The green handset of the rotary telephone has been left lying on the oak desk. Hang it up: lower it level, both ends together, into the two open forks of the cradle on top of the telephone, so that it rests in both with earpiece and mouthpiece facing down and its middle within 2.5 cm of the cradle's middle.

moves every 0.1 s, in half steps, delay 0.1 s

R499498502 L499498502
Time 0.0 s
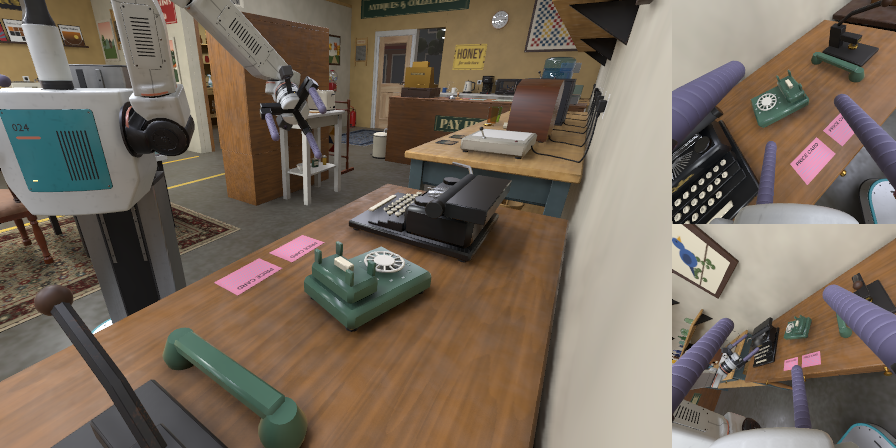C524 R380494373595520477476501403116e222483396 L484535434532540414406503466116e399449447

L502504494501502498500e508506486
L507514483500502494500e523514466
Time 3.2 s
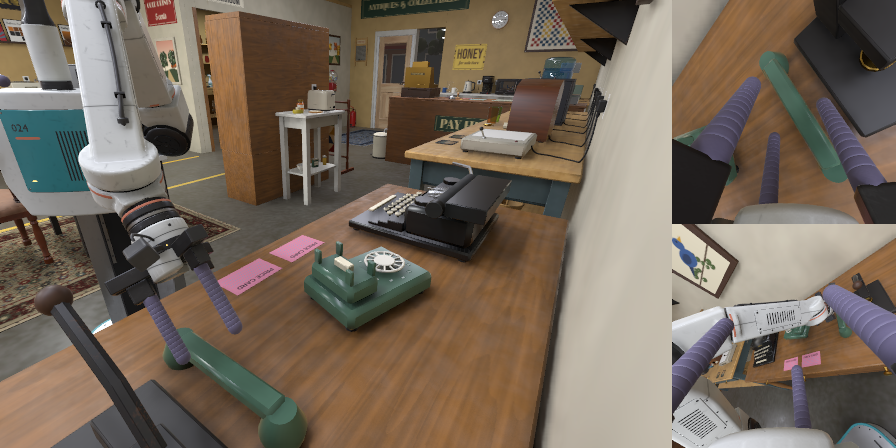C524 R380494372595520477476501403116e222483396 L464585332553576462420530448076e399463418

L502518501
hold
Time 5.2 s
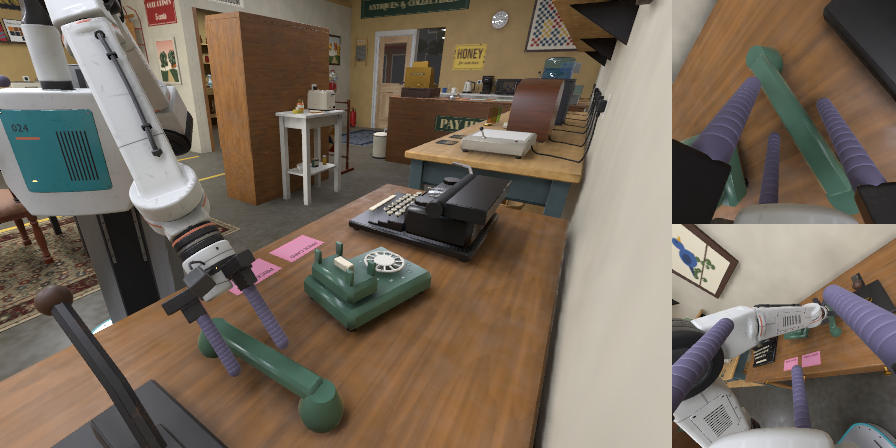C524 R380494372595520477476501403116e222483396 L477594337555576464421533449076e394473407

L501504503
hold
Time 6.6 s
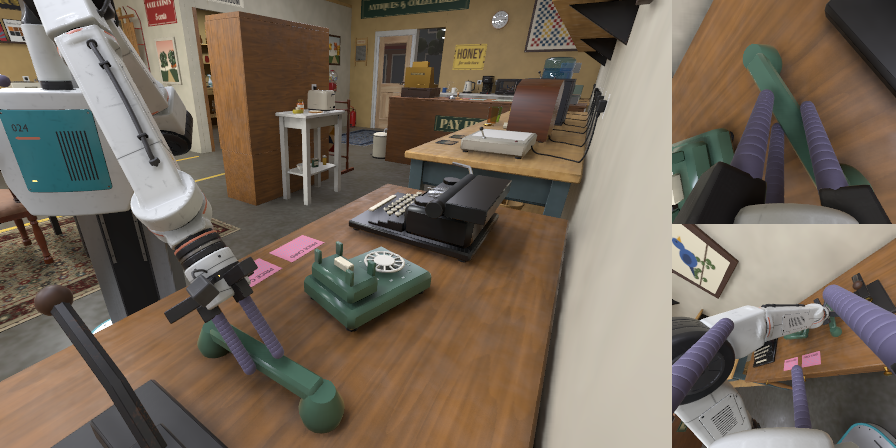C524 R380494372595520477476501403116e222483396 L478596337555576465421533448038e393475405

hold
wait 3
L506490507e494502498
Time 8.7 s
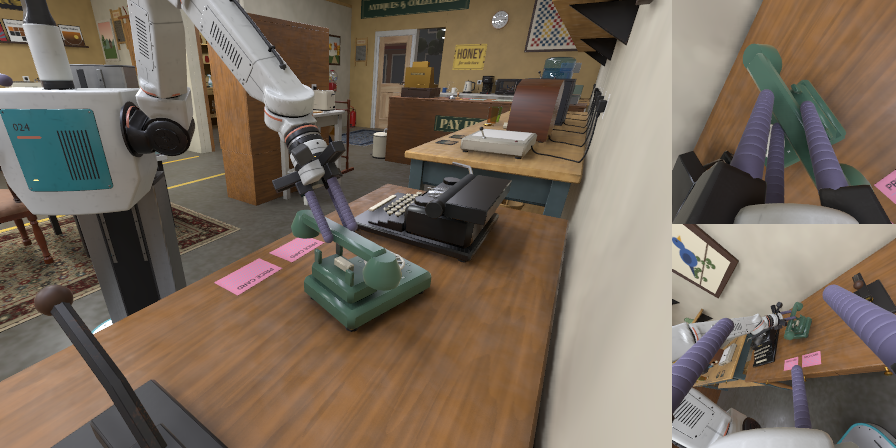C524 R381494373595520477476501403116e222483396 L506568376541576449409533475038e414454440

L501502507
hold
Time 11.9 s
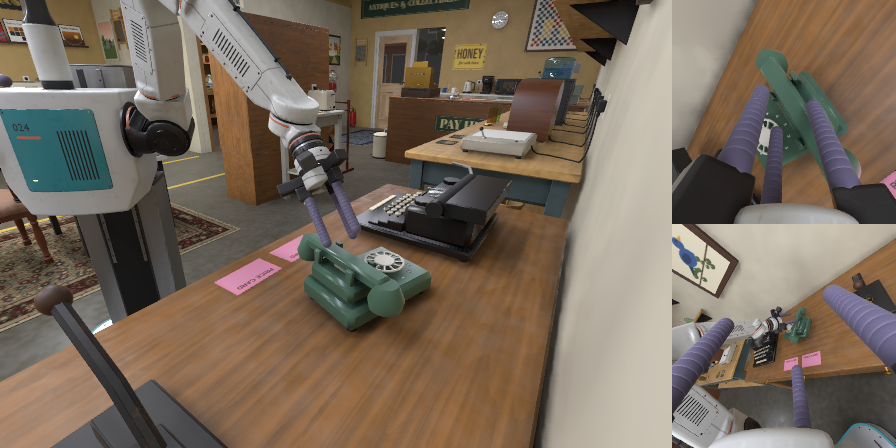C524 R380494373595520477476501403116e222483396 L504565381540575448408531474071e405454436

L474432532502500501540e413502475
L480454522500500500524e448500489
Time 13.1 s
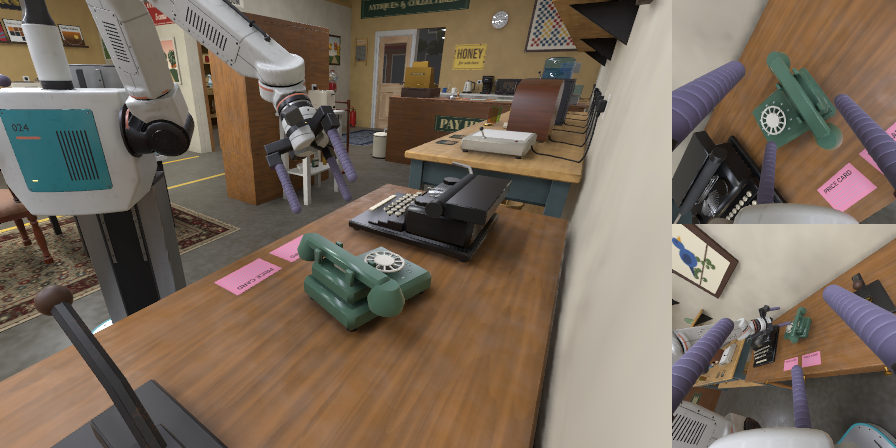C524 R380494373595520477476501403116e222483396 L499554386540575448408531474116e392453435

hold
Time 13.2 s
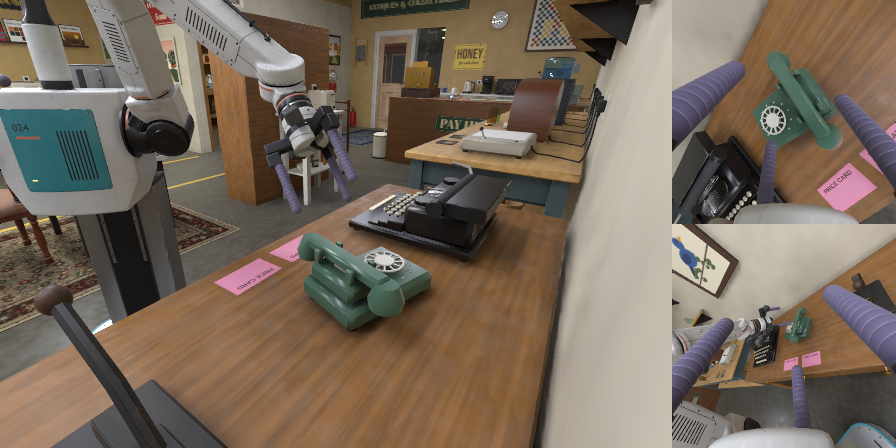C524 R380494373595520477476501403116e222483396 L499554386540575448408531474116e392453435

hold
hold
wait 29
done
